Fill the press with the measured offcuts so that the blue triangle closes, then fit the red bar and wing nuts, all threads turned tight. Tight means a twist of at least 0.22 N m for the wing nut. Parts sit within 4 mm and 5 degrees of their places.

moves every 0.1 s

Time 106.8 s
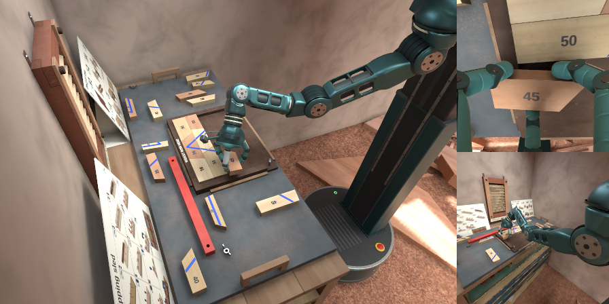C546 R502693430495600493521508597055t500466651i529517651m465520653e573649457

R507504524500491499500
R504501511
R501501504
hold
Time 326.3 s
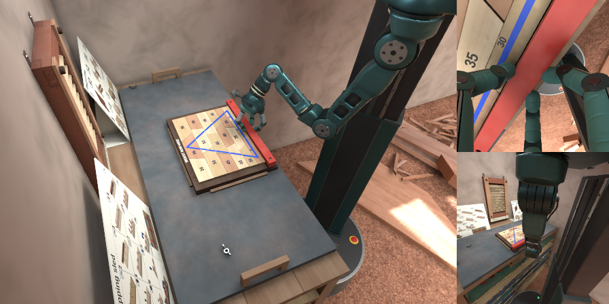C546 R524696479500600500593500538031t500469653i518510650m482510650e588669451

hold
hold
hold
R496499498t500517494i489493494m511494495
R494498497499500501500t500508497i499499499m501499499
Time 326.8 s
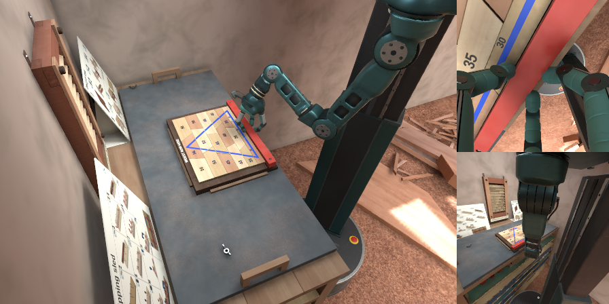C546 R524697479500600501593500538031t500469653i518510650m482510650e588669450

R494498497497500507500t500497499i510506502m490506502
R495499498494500514500t500493499i514508502m486508502
R497502499493500517500t500493500i515509502m485509502
R500505499493500517500i511507501m489507501
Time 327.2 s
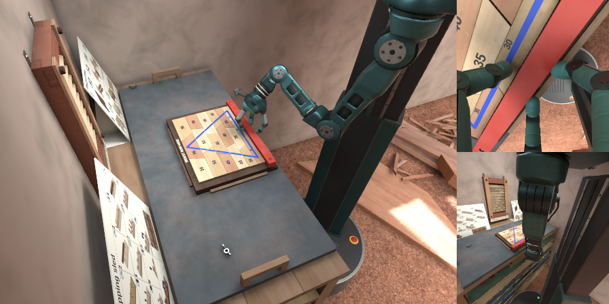C546 R523697478485599494591516537054t500464652i530517652m470517652e593671449

R502507500493500516500i507504501m492504501
R503507501494500514500i503502500
R503508501495500512500i501500500m498501500
R502506501496500509500i497498500m503498500
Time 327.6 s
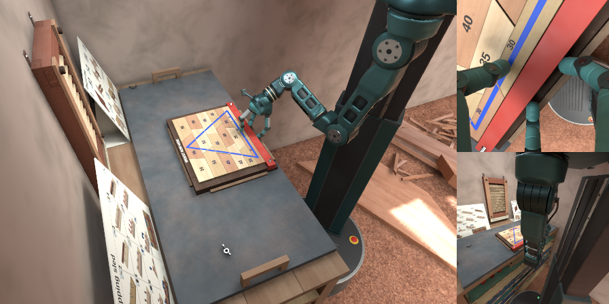C546 R523700478465593486586538535065t500462652i536521653m463522653e601672445

R501504500498500505500i496498500m505497500
R500502500499500502500
hold
Ri497498499
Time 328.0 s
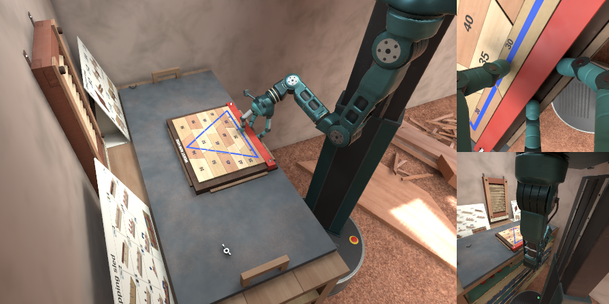C546 R524701478460590484584543534061t500462652i534520653m466520653e602673444

Rm503498499
hold
R499499500i497498500
R502498501m503498499
R505495502501500499500
R505488502503500493500m501499500
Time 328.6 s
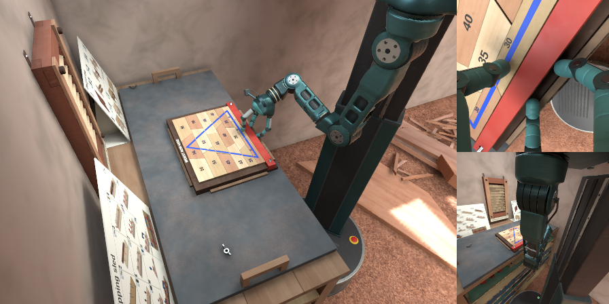C546 R525700479461591484584542534057t500462652i531518653m469518652e602673444

R503480501506500487500i501501500m499500500
R499477500507500483500
R498479499507501483500
R497483499506501485500
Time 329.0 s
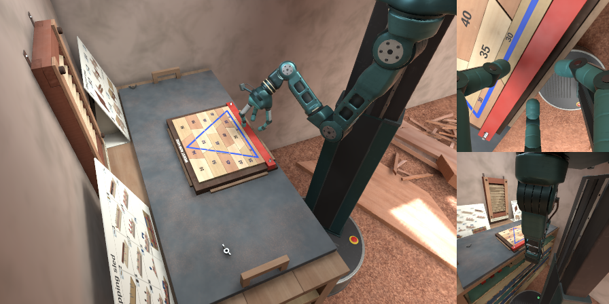C546 R526693479478597492590523537058t500462652i532518653m468518652e594671450

R498488499505500489500
R499494499
R500498500501500498500
hold
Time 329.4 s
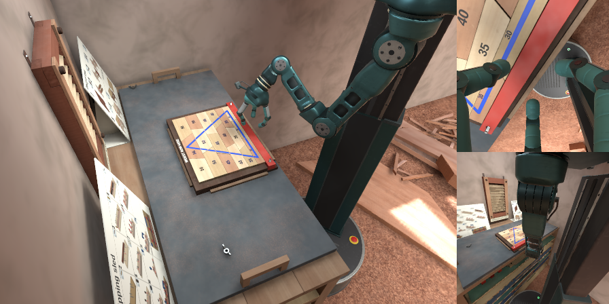C546 R525688479491600497592509537058t500462652i532519653m468518652e589669452

hold
hold
Rt500494502i506504502m494504502
Rt500482503i519511503m481511504
Rt500467503i531518502m470517503
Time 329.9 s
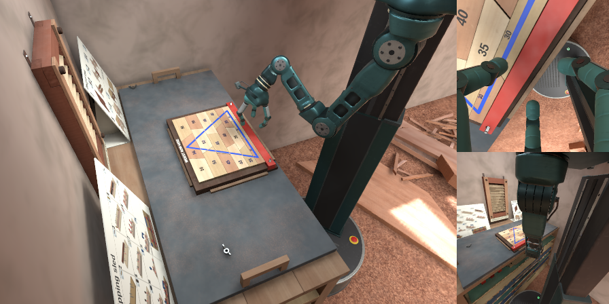C546 R525688479492600497592509537065t500459654i535520654m465520653e589669452

Rt500464499i533519498m468519499
Rt500472497i524514497m475514497
Rt500486497
Rt500493498i505503498m494503498
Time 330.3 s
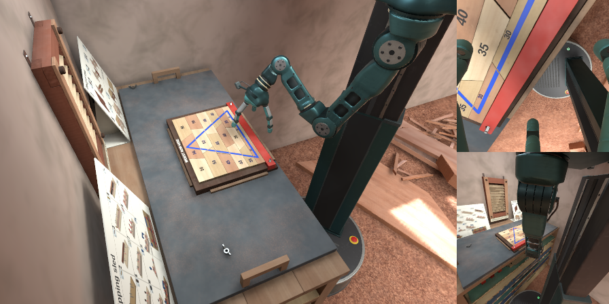C546 R525688479492600497592509537145t500420654i570540654m430540654e589669452

hold
hold
Rt500509500i497498500m503498500
Rt500514500i492495500m508495500
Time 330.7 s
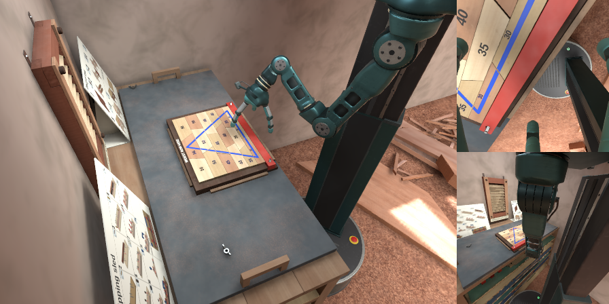C546 R525688479492600497592509537148t500417653i572542652m428542653e589669452

Ri489494500m510494500
Rt500508500i490494500m509495500
Rt500505500i490494500m509495499
Rt500504500i490494500m509495499
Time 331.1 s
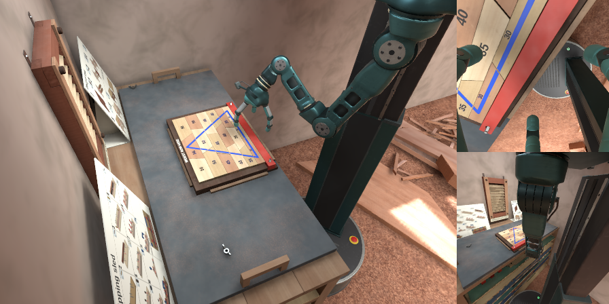C546 R525688479492600497592509537121t500431653i559534653m440535653e589669452

Rt500504500i490494500m509495500
Rt500506500i490494500m510494500
Rt500507500i490494500m511494500
Rt500508500i490494500m510494500
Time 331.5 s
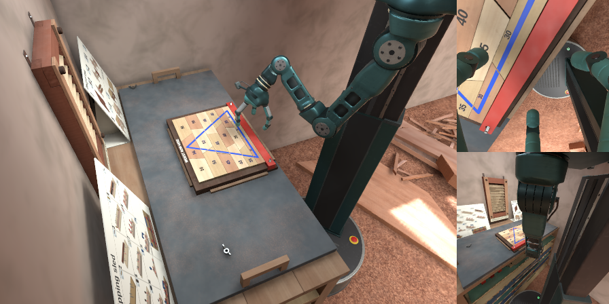C546 R525688479492600497592509537098t500438653i547527653m452528653e589669452

Rt500508499i490494497m510494499
Rt500508500i490494493m510494495
Rt500508500i490494489m510494491
Rt500510500i489494487m511494486
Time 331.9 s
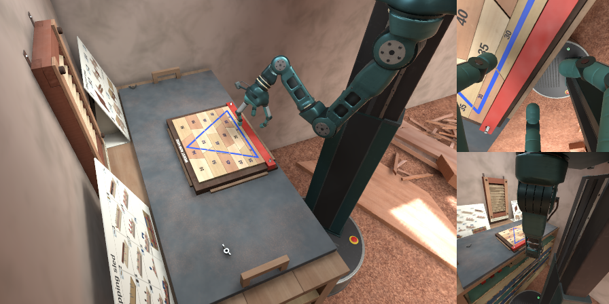C546 R525688479492600497592509537071t500448653i534520646m465520648e589669452

Rt500512495i490494491m510494489
Rt500512491i492495495m509495493
Rt500511487i498499498m503498497
Rt500511489i497498499m503498499
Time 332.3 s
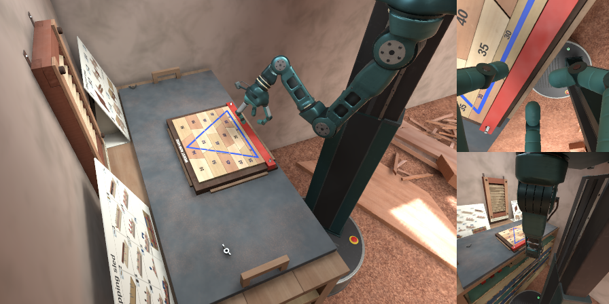C546 R525688479492600497592509537045t500463644i524514637m475514637e589669452

Rt500510493m503498500
Rt500508497
Rt500499503i497499499m502499499
Rt500493503i499500500m501500500
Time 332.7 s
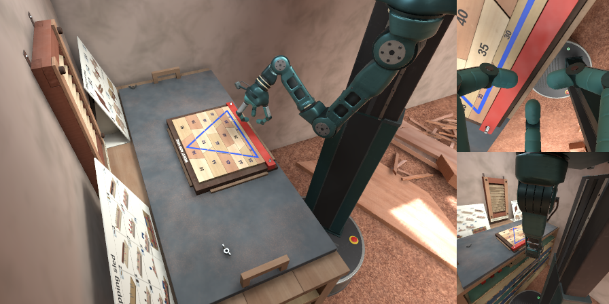C546 R525688479492600497592509537035t500473638i522513636m478513637e589669452

Rt500499499
Rt500505497
hold
hold
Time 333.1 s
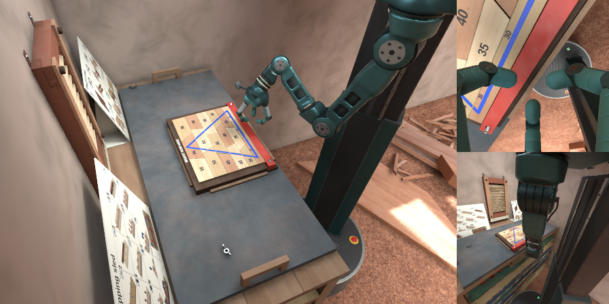C546 R525688479492600497592509537035t500473637i521512636m478513637e589669452

hold
hold
R494502498506491500500
R486504496512481501500
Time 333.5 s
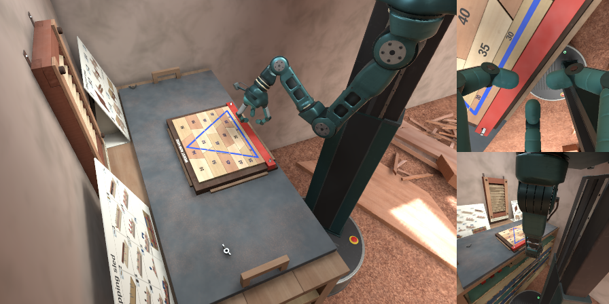C546 R524689479492600502589506545034t500474637i521512636m478513637e589669452

R478504493518471501500
R473504490521465501500
R469504486523462501500
R467502483522461502500
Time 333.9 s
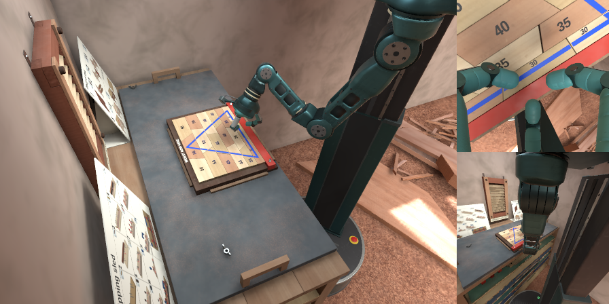C546 R511691475483595526556487582034t500474637i521512636m478513637e583668449

R466499478521461503500
R466499474520460504500
R466498469519459503500
R466498465518459503500
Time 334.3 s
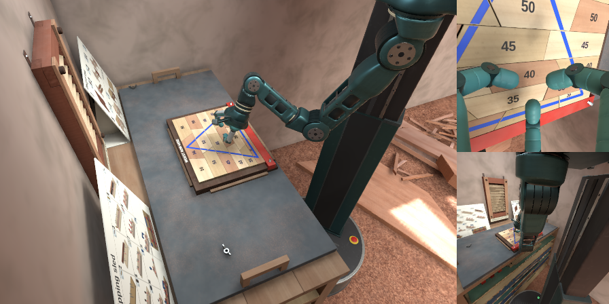C546 R496690464461585537504462592034t500474637i521512636m478513637e577666445

R468498460518459504500
R469498456517459504500
R473498452516458503500
R475498449516458503500
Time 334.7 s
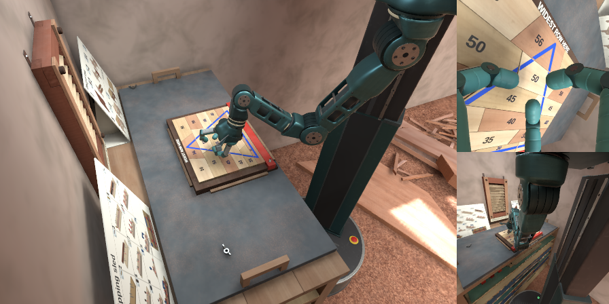C546 R483689445438574526456440567034t500474637i521512636m478513637e571664438

R479499446516458503500
R481499443516458503500
R486499442515458503500
R489499441515457503500
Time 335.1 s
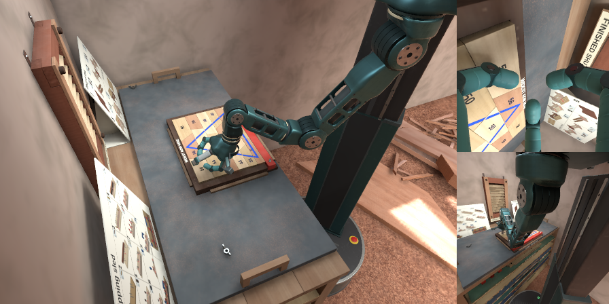C546 R475689420427568500433428516034t500474637i521512636m478513637e567661431

R494499442515457503500
R497499442515457503500
R501500443515458503500
R505500444515458503500
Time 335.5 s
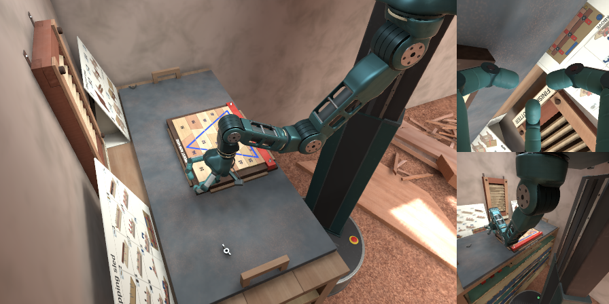C546 R474688395433569471443428460034t500474637i521512636m478513637e563658422

R509501447516458503500
R511500449516458503500
R514501453517458502500
R516501456518459502500
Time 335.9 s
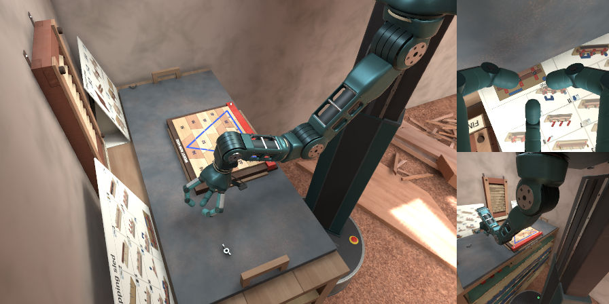C546 R479689374455577454483442420034t500474637i521512636m478513637e560654413

R517502461518459502500
R519502464519459502500
R520502469520460502500
R520501473521460501500
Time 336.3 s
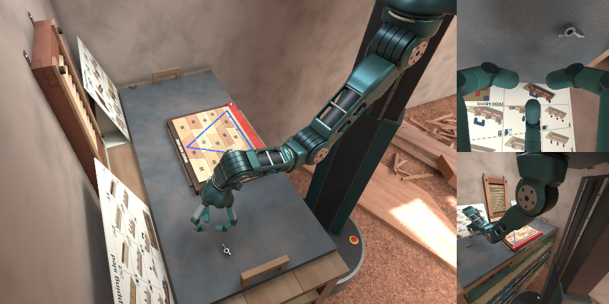C546 R487690360480589459536467412034t500474637i521512636m478513637e559649403

R520502478522461501500
R520502482523461501500
R519503486524462500500
R517502490523465500500
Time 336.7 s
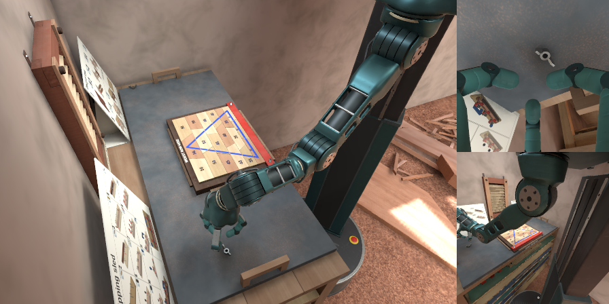C546 R495692353497599485579493439034t500474637i521512636m478513637e561645394

R513501494518473499500
R509501497513482499500
R505500499507490499500
R501500499
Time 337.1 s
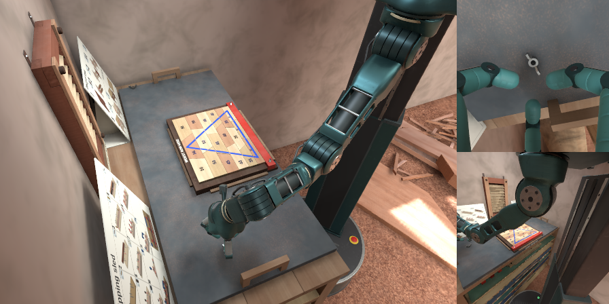C546 R499692352500600501591500459034t500474637i521512636m478513637e563643389

hold
R500500500
R501502500
R501509500
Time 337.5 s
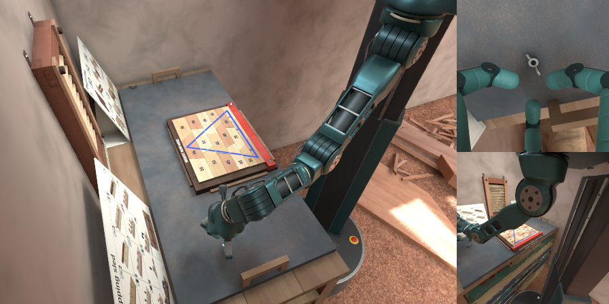C546 R499692352500600500591500458034t500474637i521512636m478513637e563643389

R500517500
R500521500
R500521500
R500518500
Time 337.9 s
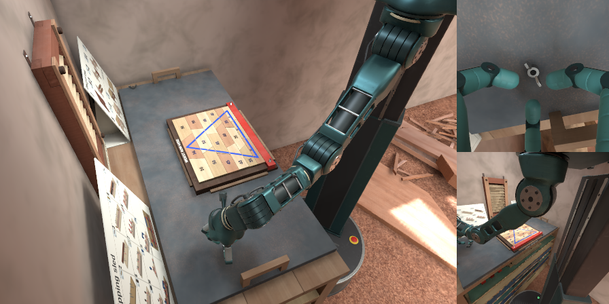C546 R499701352500600501591500458034t500474637i521512636m478513637e563643390

R500516500
R500516500
R500517500
R500515500
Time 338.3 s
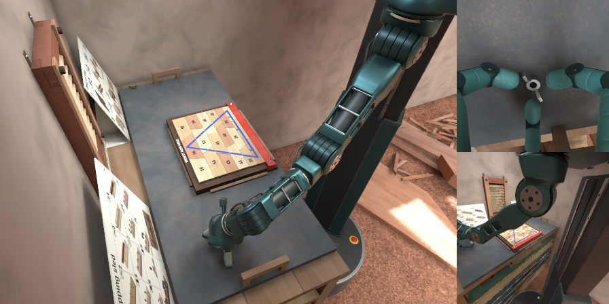C546 R499708352500600501591500458034t500474637i521512636m478513637e563643389

R500511500
R500508500
R500505499
R501503500
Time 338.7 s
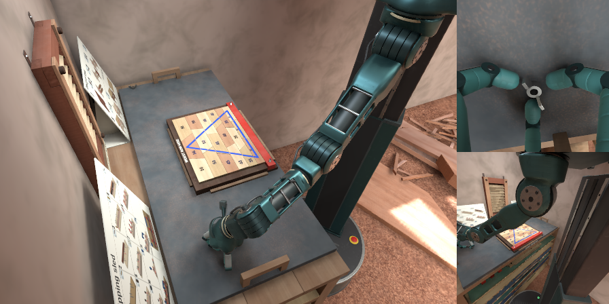C546 R499710352500600500591500458033t500475636i521512636m479512636e562642389

R501503500
R501503500500500500500i501500500m499501500
Rt500502500i498499500m502499500
Rt500508500i493496500m507496500
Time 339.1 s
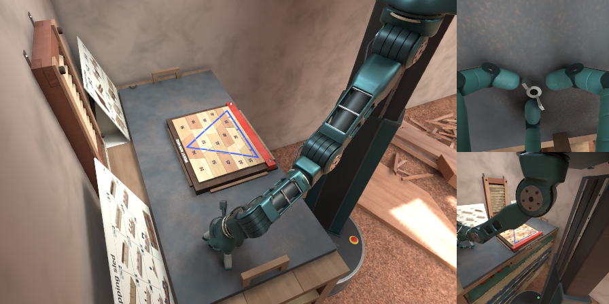C546 R499711352499600500591501458032t500476636i521512636m479512636e562643389

Rt500512500i490494500m510494500
Rt500511500i490494500m510494500
Rt500498500i499500500m501500500
Rt500498499i498499498m501499498
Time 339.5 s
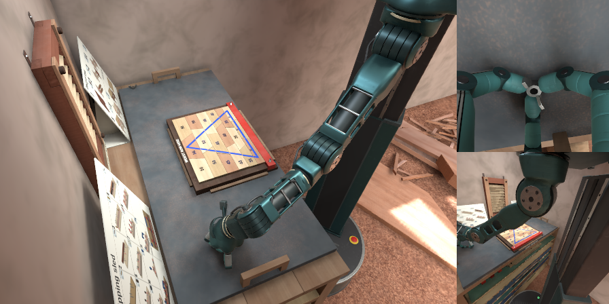C546 R499711352499600500591500458015t500484636i514508636m487508636e562643389

Rm501499497
Rt500502499i496498498m503498498
hold
Ri497498499
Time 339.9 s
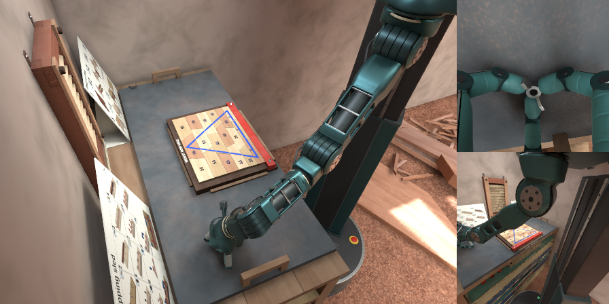C546 R499711352500600500591500458014t500484635i513508635m488507635e562643389

hold
R500499501
R500486501
R499470502500501500500m502499499
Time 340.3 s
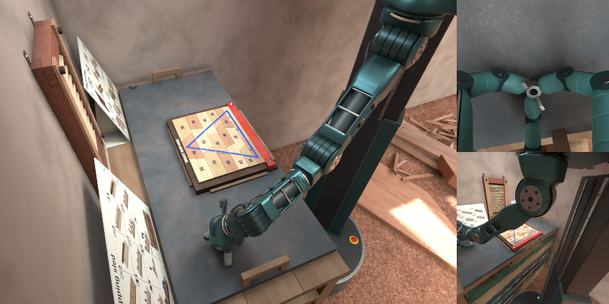C546 R499707352500600500591500458014t500484635i514508635m488507635e563643390

R496460510499504500500
R493461522500507500500
R488471540500513500500
R484483555500518501500
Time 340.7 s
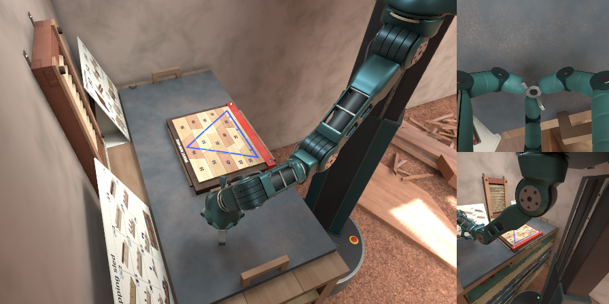C546 R495693364499600499584501446014t500484635i514508635m488507635e562646394

R486493564499520501500
R489497565498521502500
R492499565497521504500
R493499565497521506500
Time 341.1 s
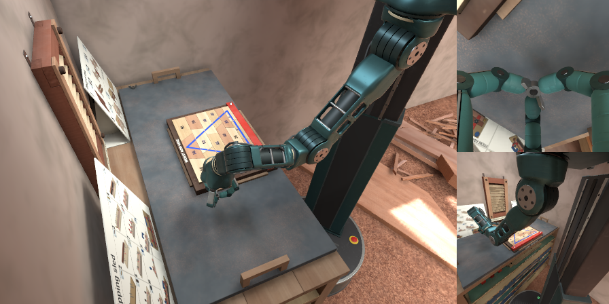C546 R491692391493600496564501423014t500484635i514508635m488507635e562653407

R493496561496521509500
R493493555495520511500
R494493543495515510500
R496495529497510507500
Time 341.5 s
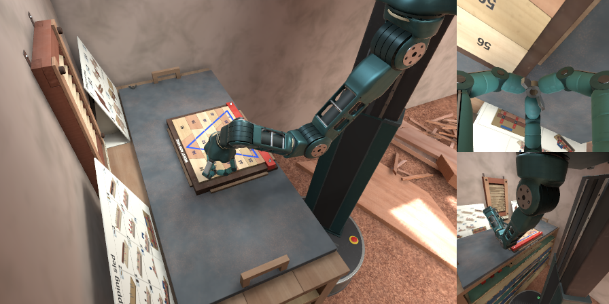C546 R488689412478597493542502409014t500484635i514508635m488507635e566659419

R497498513499505504500
R499499503500502501500
R500500499
hold
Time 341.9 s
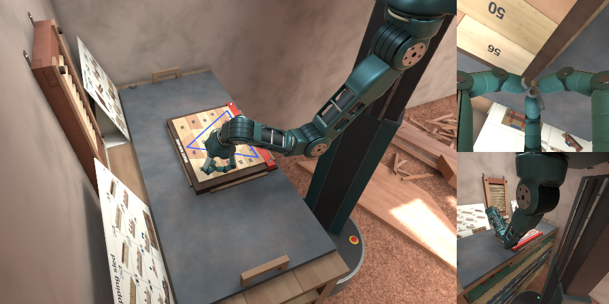C546 R488689414476597493539503408014t500484635i514508635m488507635e566660421

hold
hold
B499500502
B497500509
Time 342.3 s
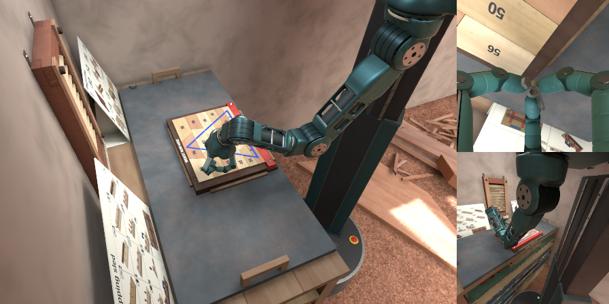C546 R488689414476597493540503408014t500484635i514508635m488507635e566660421

B495500519
B492500530
B489500539
B486499549
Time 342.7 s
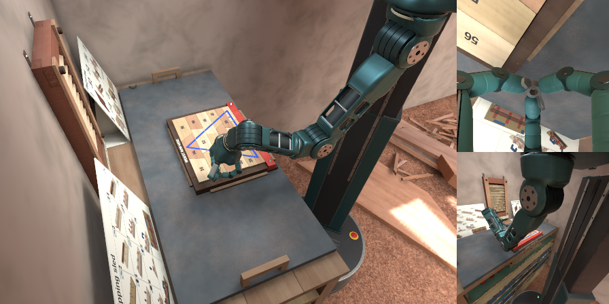C546 R493689406477597491547503412014t500484635i514508635m488507635e570660420

R501499500 B484499558
R501500499 B482499565
B480499571
R500500500500499500500 B478498578
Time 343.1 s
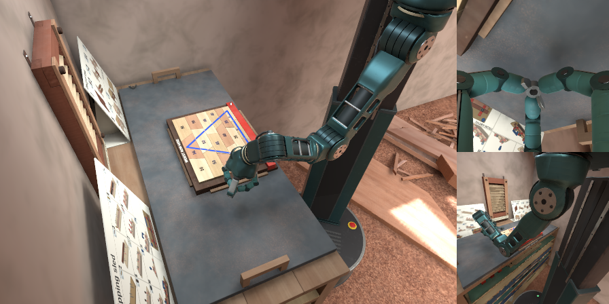C546 R507689391479597487562503422014t500484635i514508635m488507635e580660418

B476498584
R501499500 B475498587
B475498588
B475497590
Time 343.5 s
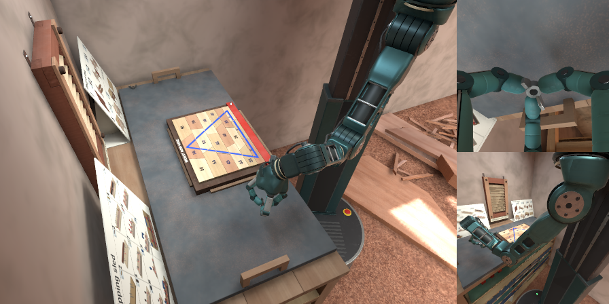C546 R529689375483597482580503439014t500484635i514508635m488507635e593660418

B474497591
B475497587
B476497583
B477497579
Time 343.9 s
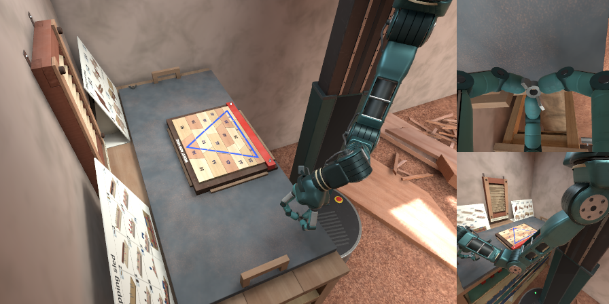C546 R552689365487597479591503458014t500484635i514508635m488507635e606660422

B478498573
R499501500 B479498567
B482498560
B484498552
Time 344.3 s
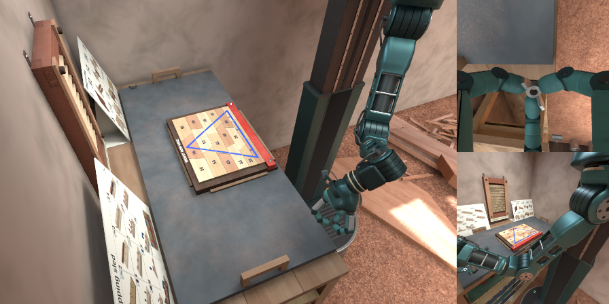C546 R575689361492597477597503477014t500484635i514508635m488507635e616660428

B487499543
B490499533
R499500500 B493499525
B495499516
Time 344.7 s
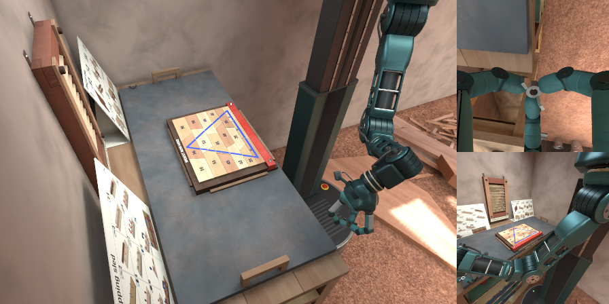C546 R587689361494597476599503488014t500484635i514508635m488507635e621660431

R499500500500501500500 B497499507
B494499501
B486499498
B475499495
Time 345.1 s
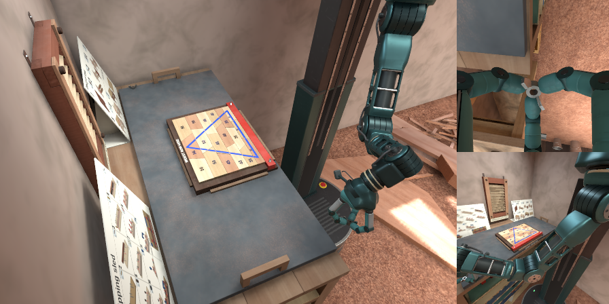C546 R587689363494597476599503489014t500484635i514508635m488507635e620660434

B465499492
B456500489
B448500488
B442500488
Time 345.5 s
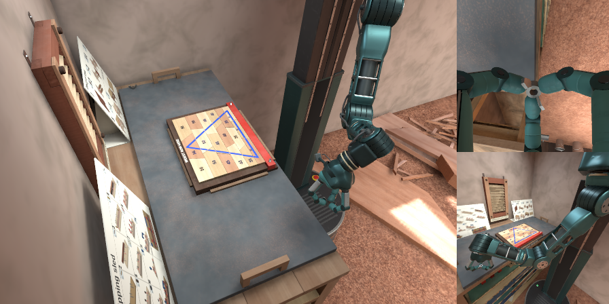C546 R574689381494597476599503487014t500484635i514508635m488507635e611660449

B437500488
B433501486
B430501486
R499499501 B429501487
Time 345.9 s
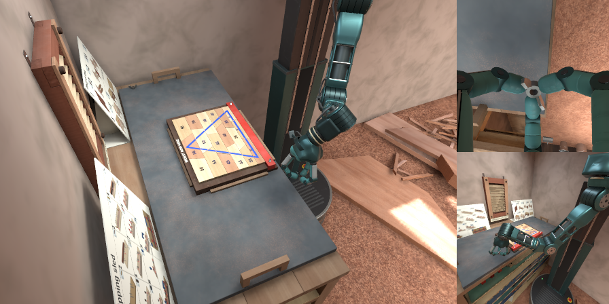C546 R559689404493597476599503484014t500484635i514508635m488507635e596660474

B430501488
B433501488
B437501489
B442501491
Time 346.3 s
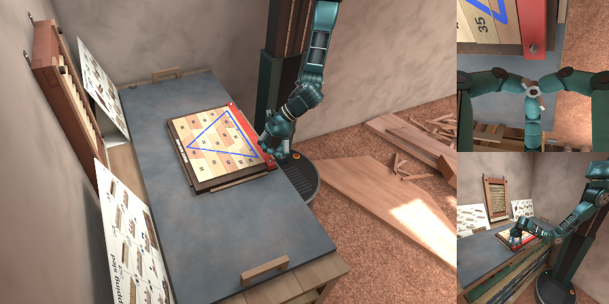C546 R540689434493597476598503481014t500484635i514508635m488507635e581660499

B449501492
B457501494
B466501495
B477501497
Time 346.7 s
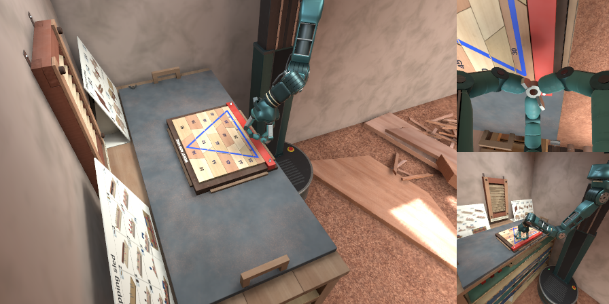C546 R531688449492597476598503479014t500484635i514508635m488507635e572660516

B487501499
B496501499
B500501494
B501501484
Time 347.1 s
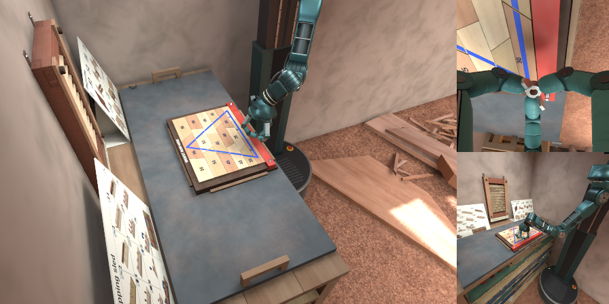C546 R528689452492597477597503478014t500484635i514508635m488507635e570660519

B500501472
B500501461
R498500502 B500501452
B500501443
